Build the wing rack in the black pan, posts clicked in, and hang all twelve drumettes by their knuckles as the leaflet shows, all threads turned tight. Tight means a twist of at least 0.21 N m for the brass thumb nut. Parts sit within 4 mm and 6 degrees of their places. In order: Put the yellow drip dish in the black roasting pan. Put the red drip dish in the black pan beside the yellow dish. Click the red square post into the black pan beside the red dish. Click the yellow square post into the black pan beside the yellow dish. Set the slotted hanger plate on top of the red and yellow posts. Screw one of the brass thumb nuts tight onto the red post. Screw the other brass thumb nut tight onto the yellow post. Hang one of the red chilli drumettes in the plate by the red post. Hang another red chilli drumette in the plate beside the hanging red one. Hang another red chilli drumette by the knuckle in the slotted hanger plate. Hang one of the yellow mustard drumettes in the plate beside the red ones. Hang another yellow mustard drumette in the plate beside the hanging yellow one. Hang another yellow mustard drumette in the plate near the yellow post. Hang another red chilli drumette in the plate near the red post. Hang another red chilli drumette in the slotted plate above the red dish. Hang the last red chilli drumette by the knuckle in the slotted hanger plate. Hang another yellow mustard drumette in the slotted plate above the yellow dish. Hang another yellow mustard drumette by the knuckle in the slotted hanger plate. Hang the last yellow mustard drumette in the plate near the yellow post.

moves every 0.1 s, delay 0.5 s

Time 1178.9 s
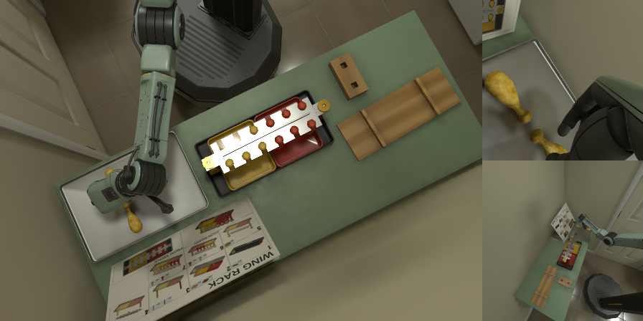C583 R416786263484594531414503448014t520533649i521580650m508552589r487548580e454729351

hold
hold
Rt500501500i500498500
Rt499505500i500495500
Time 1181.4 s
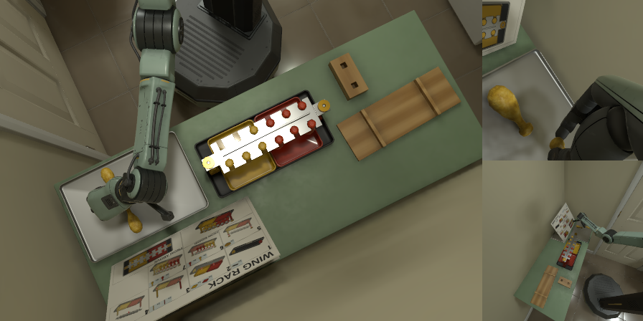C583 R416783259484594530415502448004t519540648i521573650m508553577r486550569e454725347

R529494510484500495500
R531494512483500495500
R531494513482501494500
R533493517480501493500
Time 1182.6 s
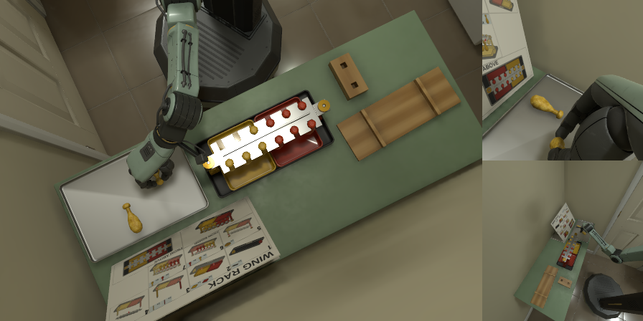C583 R446777270504596471413489452005t519540648i521573650m508554576r486551567e462753387

R533488530479499486500
R532491525481498487500
R530492521483498488500
R528492518485498488500
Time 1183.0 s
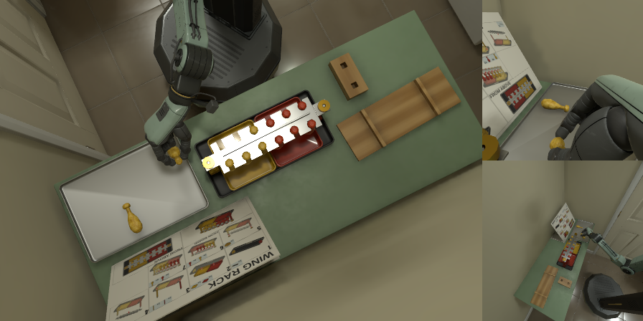C583 R459771285518579442411489456005t519540648i521573650m508554576r486551567e460759414

R527493516486498489500
R524494512488498491500
R520496507490498493500
R517498497493499495500
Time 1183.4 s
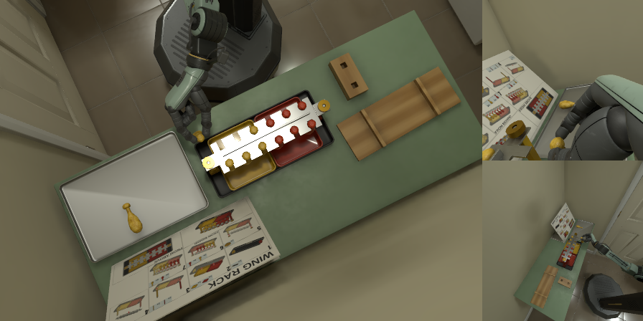C583 R474764298533553421410493458005t519540648i521573650m508554576r486551567e454759437

R515501489497499497500
R512500484499499498500
R509500483
R507500484
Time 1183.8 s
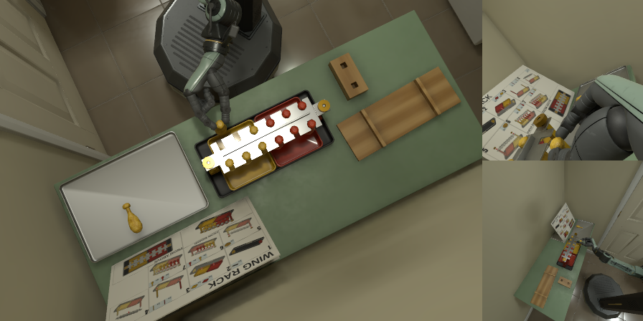C583 R486759304541529414410498457005t519540648i521573650m508554576r486551567e448758443

R506500486
R504500492
hold
hold
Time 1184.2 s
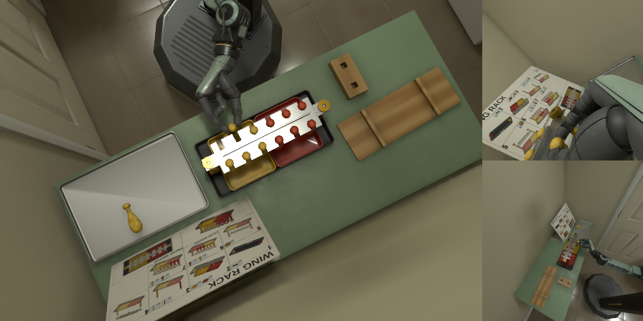C583 R493758301543521412410500456005t519540648i521573650m508554576r486551567e450759438

hold
R500501500t503515495i502485495
R500502500t501506498i501494498
Rt500499500i500501500
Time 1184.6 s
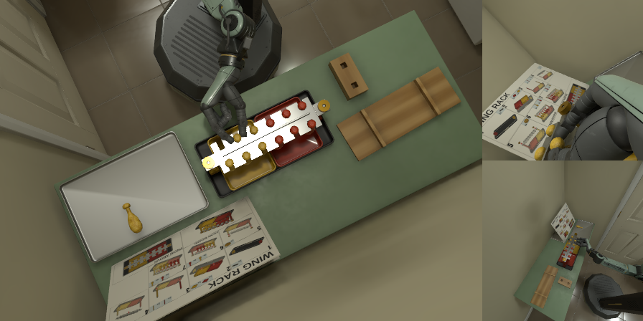C583 R495758295544521412410500456005t519540648i521573650m508554576r486551567e454759433

hold
hold
R499498501t500499500i500500499
R497490505t500498500i500502500
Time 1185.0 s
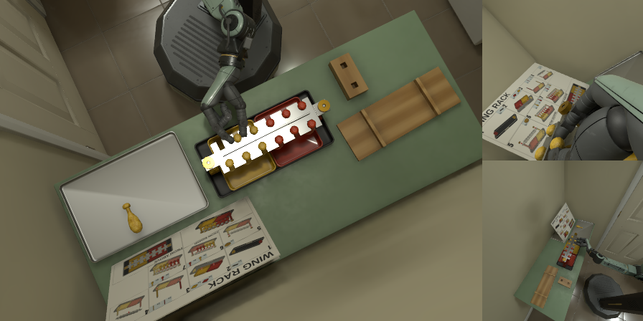C583 R495759295544521412410500455005t519540648i521573650m508554576r486551567e454759433

R494481509t500496500i499504500
R487478508501501502500m500498503r500499503
R477481503502502503500m500499507r500498507
R465490492504502505500i500501500m500499505r500497508
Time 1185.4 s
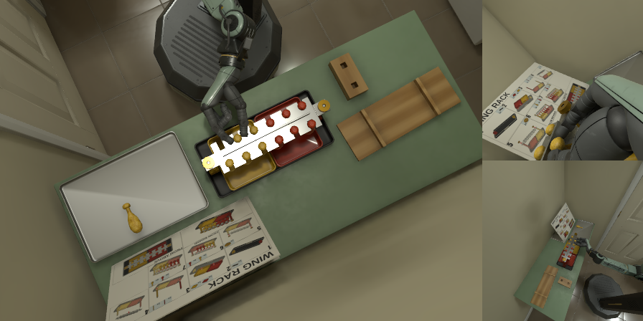C583 R495759295544521412410500455008t519537648i521575650m508554576r486551567e454759433

R454500482506502506500m500500509r500498508
R450509475507501506500
R450515473507501505500m499500506r500500503
R451521470507501505500
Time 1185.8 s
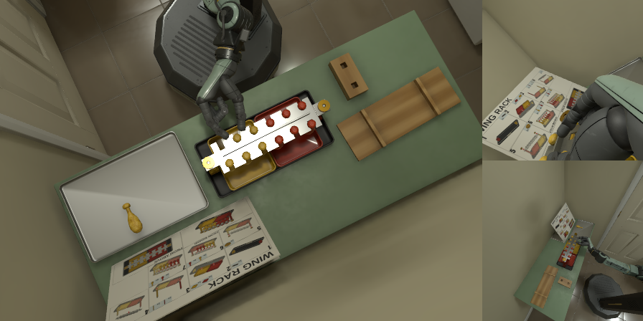C583 R492752298543522412410500456013t519534648i520578650m508554576r486551568e452759435

R451526468507501504500m500500502
R450528467508501504500r500500501
R450529467510500504500
R451530467511500504500
